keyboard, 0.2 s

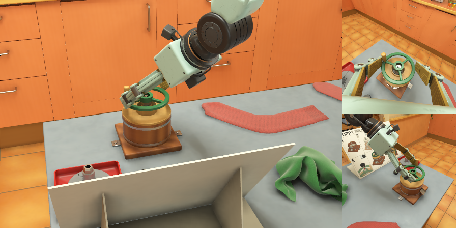R -60 552 984, -51 71 49, 70 0 72, 123. Camera 706, 0 53 85, 100 -1 0

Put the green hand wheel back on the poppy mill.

> d1 f5 w1 x11
